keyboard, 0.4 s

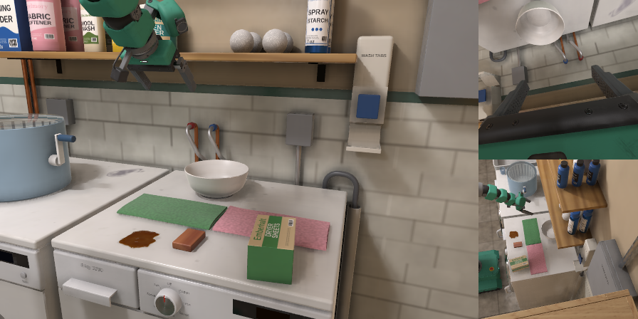R -165 51 834, 25 66 71, -94 0 33, 110. Camera 374, 0 27 96, 100 -2 0

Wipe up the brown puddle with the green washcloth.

> d1 f32 s1
